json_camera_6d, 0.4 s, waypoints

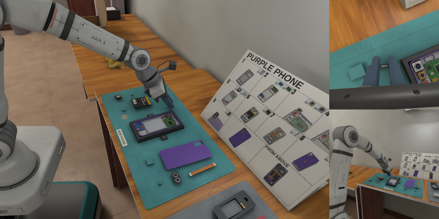R 21 -24 775, 49 61 63, 14 66 -74, 15. Base. Camera 513, 6 -75 -66
{"arm": {"position": [0.021, -0.024, 0.775], "rotation": [0.863, -0.448, -0.236, 0.138, 0.656, -0.742], "gripper": 0.015}, "base": [0.000, 0.000, 0.000]}

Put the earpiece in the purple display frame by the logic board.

{"arm": {"position": [0.026, -0.036, 0.747], "rotation": [0.848, -0.482, -0.222, 0.187, 0.663, -0.725], "gripper": 0.012}, "base": [0.000, 0.000, 0.000]}
